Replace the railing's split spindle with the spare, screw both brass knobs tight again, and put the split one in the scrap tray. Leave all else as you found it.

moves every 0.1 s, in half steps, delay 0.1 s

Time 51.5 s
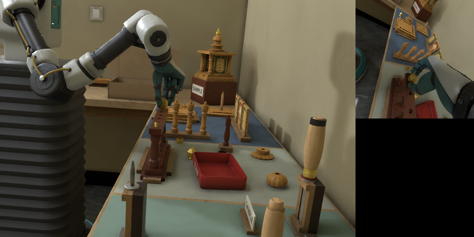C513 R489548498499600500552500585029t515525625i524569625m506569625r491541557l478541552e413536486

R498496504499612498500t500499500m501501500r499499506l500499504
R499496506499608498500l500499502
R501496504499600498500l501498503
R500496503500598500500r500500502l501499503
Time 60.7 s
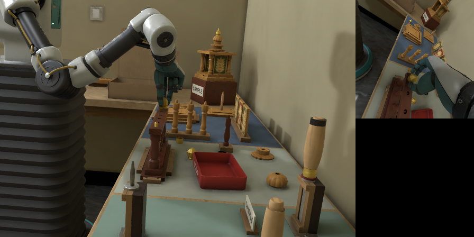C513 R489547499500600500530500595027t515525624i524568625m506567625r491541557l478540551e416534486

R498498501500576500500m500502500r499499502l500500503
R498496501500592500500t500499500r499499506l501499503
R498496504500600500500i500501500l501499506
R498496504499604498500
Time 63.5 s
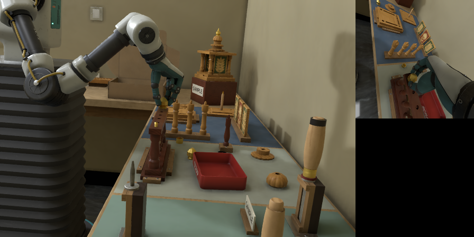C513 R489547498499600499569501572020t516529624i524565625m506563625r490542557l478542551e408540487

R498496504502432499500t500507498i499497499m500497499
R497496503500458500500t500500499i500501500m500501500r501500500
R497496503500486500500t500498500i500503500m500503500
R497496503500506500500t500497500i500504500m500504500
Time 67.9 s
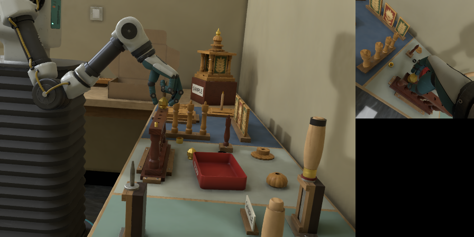C513 R489547498500600501600500500031t515524625i524569625m506570625r490540565l478541557e405548506

R497496503498596501500t500506500i500496500m500495500l501499502
R498498504497588503500
R500496503497568503500t500506500i500496500m500495500
R500498503498536501500t500502499i499500500m500499500
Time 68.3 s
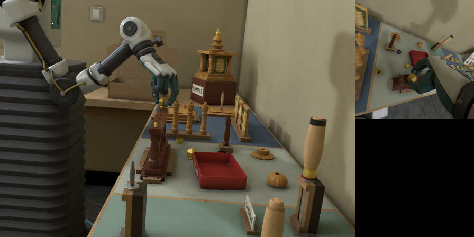C513 R489547498500600501580500441024t515528625i524566625m506566625r490540566l479540559e409547529

R500498503498512501500t502509497i499498499m500496498r500500499l500500499
Rt503516495i499495498m500494497r500500497l500500497
Rt503518495i499493498m499493497
Rr500500497l501501498
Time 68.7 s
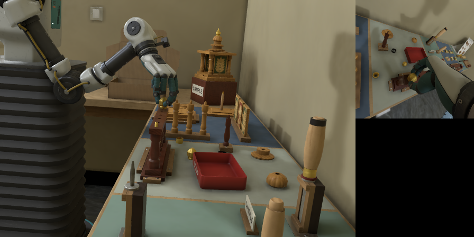C513 R489547498500600500574500433021t515529624i524566625m507565625r490540564l478540557e411546533

R500496503500480500500r500500497l501501498
R498496501500450500500t502515495i499492498l501501498
R498496501500424500500r500500497l500500498
R498496501500410500500
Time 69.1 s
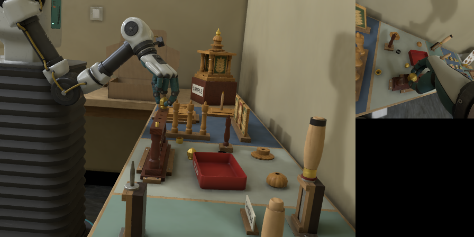C513 R489547498500600500583500444020t515530624i523566625m505565625r490540561l479541555e410547530

R500496503500404500500t501515496r500501497l500500498
R498496504502402499500
R498496504502400499500
R498496504502398499500r500501498l500501498
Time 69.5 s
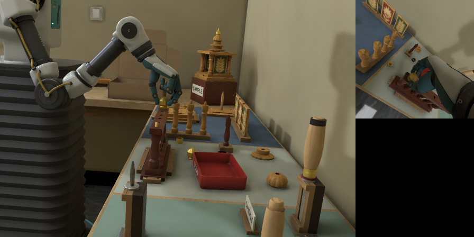C513 R489547498500600499599500514020t515530624i524566625m505564625r490541558l478541553e406548508

R499496506503396500500
R499496506503398500500
R499496506503400500500m501494498r500502499
R498496507502410499500
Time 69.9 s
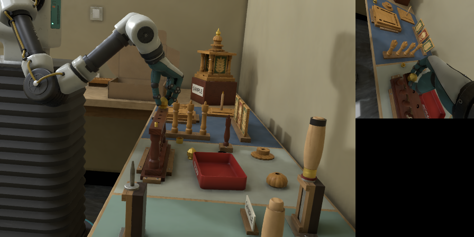C513 R489547498500600499566501575020t515530624i524566625m505564624r490542556l478542551e408540487

R497496505502428499500t501509498i499496499m500497499r499500500
R497496505502454499500t500501500i500499500m499500500r500499500
Rt500498500i500502500m499502500
R497496505500502500500t500497500i500504500m500504500r500499500
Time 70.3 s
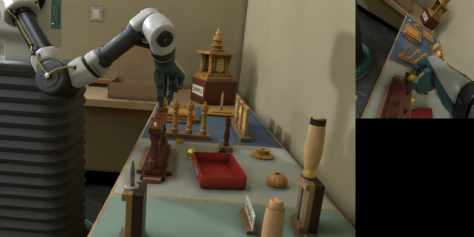C513 R489547498500600500527500596023t515528625i523566625m505564625r490542556l478542551e416534486

R497498503498528501500
R498498501498560501500i500501500
R498498501500588500500t500499500i500499500r500500501l500500501
R498496501500606500500i500499500m500501500r500500503l500499501
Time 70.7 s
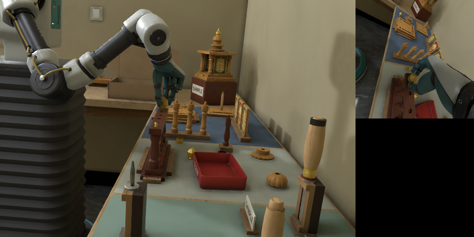C513 R489547498499600500552501585028t515525625i523569625m505568625r490542556l478542551e413536486

R498496504500612500500i500500501r500499503l501498505
R499496506499608498500t500499500i500501501m501501501r500499506l501497505
R498496504499600498500i500501500l501499505
R500498503500596500500l500500504
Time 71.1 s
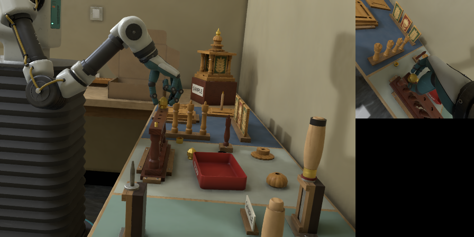C513 R489547499500600500596500527030t515524625i523569626m506569625r490540561l479539556e405545496

R498498501498598501500r500500502
R498498501498596501500t500506500i500495500m500494500r500500503l500500502
R498496504498596501500i500496500
R498496504497580503500t500506500i500495500m500495500
